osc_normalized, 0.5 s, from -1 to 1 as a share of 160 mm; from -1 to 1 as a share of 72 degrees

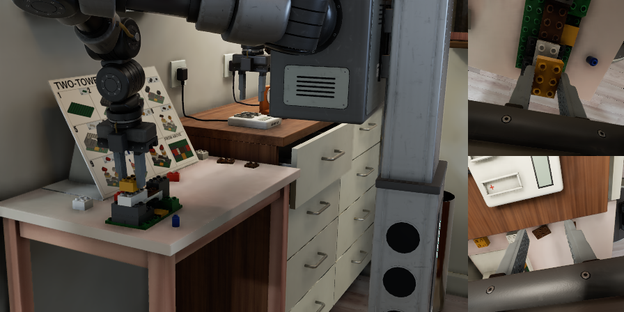R 389 -436 182, 0 1 -100, -100 10 0, 48. L 410 203 93, 0 -15 -99, -100 0 0, 31. Base. Camera -228 1251 441, 36 -90 -24, -93 -37 1

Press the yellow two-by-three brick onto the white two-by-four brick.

[0.000, 0.000, 0.000, 0.000, 0.000, 0.000, 0.12, 0.027, 0.001, -0.051, 0.000, 0.000, -0.011, 1.00, 0.000, 0.000, 0.000]
